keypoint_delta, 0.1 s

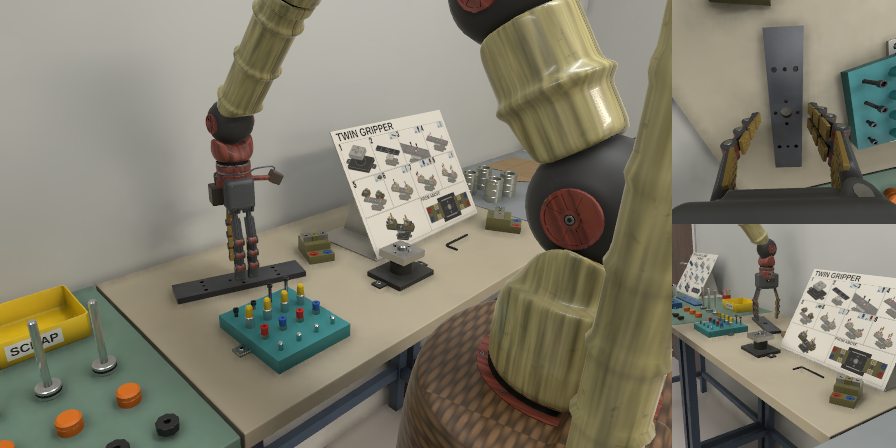R -188 455 913, 0 100 0, 44 0 -90, 76. Camera 504, 0 38 93, 100 -1 0

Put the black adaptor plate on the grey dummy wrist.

R501509497
